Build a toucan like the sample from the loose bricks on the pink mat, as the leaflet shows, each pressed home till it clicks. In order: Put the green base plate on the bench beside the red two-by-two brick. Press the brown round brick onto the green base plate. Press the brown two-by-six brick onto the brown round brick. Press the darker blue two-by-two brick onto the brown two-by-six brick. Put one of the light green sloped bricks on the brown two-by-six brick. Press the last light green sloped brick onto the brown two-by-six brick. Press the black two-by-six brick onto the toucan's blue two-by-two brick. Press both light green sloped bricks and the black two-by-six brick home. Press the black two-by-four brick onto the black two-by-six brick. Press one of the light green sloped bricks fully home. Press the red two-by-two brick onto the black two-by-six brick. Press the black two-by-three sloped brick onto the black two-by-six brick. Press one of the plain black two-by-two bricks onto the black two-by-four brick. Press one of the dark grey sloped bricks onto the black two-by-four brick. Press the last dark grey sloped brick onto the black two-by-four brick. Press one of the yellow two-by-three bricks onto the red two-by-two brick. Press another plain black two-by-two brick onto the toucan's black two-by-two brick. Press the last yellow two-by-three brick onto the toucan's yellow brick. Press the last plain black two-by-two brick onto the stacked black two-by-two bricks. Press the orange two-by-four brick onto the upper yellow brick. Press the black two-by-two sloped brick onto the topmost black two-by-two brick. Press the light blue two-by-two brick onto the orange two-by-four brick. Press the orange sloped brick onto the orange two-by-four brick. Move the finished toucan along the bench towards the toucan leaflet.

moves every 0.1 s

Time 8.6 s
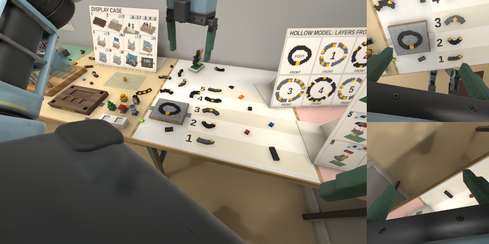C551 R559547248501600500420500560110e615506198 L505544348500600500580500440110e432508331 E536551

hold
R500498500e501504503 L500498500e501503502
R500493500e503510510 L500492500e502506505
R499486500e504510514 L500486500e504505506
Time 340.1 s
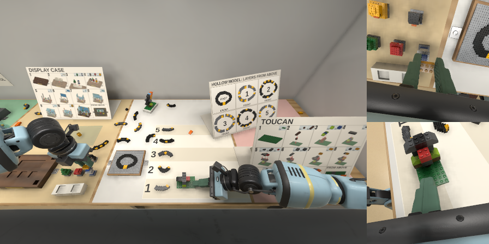C548 R512645291421560511513500599000e624585263 L404630305500600500600500495023e358552247 E500548

L550500480
L550499480
L549499480
L549501480
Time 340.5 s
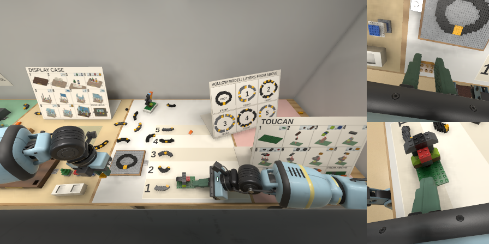C548 R512645291421560511513500599000e624585263 L426630296500600500600500495023e362555256 E500548

L547506481500500500500e520511534
L537521486
L524535491
L511535495
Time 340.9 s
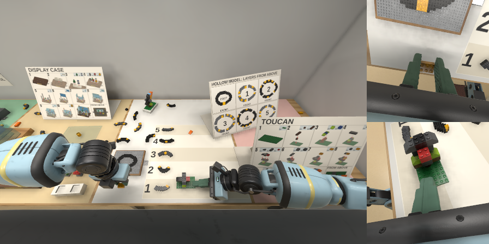C548 R512645291421560510513500599000e623585263 L442638289499600500600501496023e370562268 E500548

L503527498
L500518500
L500512501
L500506500
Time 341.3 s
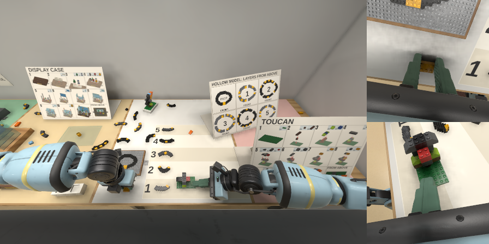C548 R512645291421560511513500599000e624585263 L443647288500600500600500496023e372566269 E500548

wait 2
L500500500
hold
L500500501
hold
L500500501500500500510
hold
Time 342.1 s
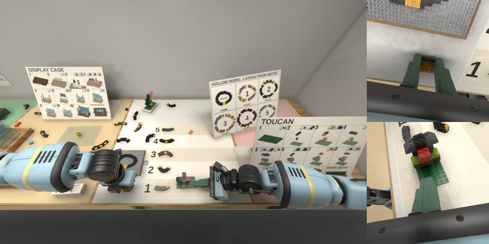C548 R512645291421560511513500599000e624585263 L443647288500600500600500496024e372566269 E500548

hold
hold
L499497500
L499489500
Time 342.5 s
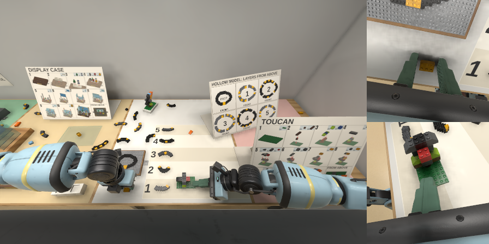C548 R512645291421560511513500599000e624585263 L442645288500600500600500496033e372566269 E500548

L500483500500504500500
L500486500500513500500
L500491500500521500500
L500494499499527500500
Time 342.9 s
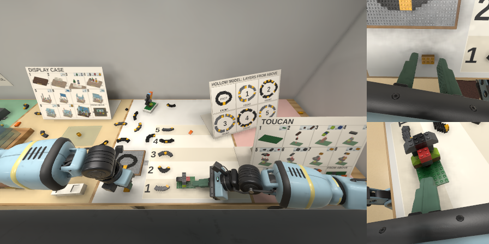C548 R512645291421560511513500599000e624585263 L443640288500600500596500473033e371563269 E500548

L500494499499530500500
L500494500500531500500e500491503
L500495500500531500500e501490504
L501494500500531500500
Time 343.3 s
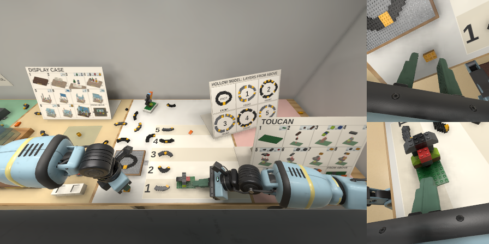C548 R512645291421560511513500599000e624585263 L443637288500600500574500433033e371560270 E500548

L500494499499532500500
L500495499499532500500
L500495499500531500500
L500494499500531500500
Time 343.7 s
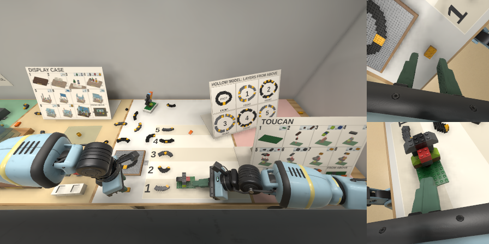C548 R512645291421560511513500599000e624585263 L443635287500600500535500406033e371557270 E500548

L500494500500531500500e501491503
L500495500500529500500
L500496500500524500500
L500497500500513500500
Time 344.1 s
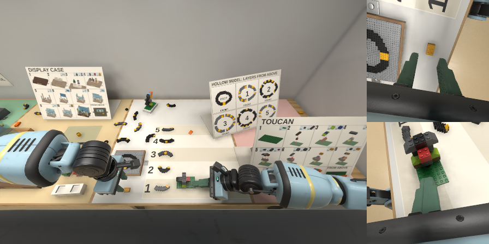C548 R512645291421560511513500599000e624585263 L443633287500600501496501400033e371554271 E500548

L500499500
hold
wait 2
L499512498499497500497
L499523497499495500500
